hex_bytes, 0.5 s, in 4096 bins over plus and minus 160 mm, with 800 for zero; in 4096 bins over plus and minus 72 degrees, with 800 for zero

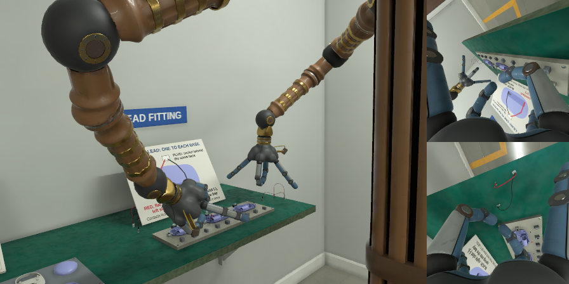R 191 378 1403, -8 100 3, -37 0 -93, 13, tips 0 -16 163, 143 0 160, 0 17 163, -146 0 157. L -41 354 1004, 43 55 72, -28 84 -47, 12, tips 0 16 163, 146 -1 158, 0 -16 163, -146 0 158. Base. Camera 1302, -1 13 99, 100 4 0

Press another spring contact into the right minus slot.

8267C78738037EF812EE48008008008008008008008008008008008007FE802800800800800EFC800800800800800800800800800800800800800800800
